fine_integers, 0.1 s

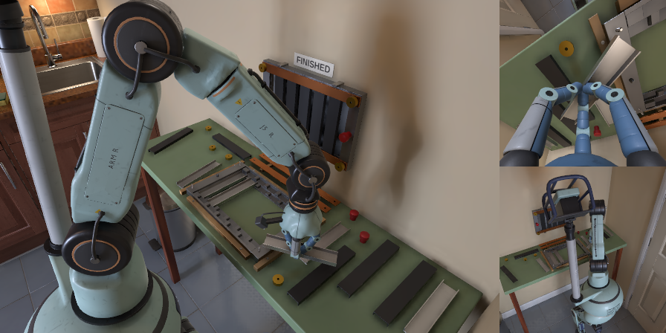R 319 -195 70, 0 -1 -100, 85 53 0, 0, tips 0 -8 147, 6 4 146, -6 5 146. Base. Camera -67 -503 677, 50 63 -59, 78 -63 -2
31890,-19470,7006,15263,27430,-111,0,0,-844,14655,589,432,14595,-630,451,14553,0,0,0

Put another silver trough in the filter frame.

32633,-14308,7106,12449,28846,20,59,0,377,13991,-413,-536,13807,287,-514,13853,-22,20,0
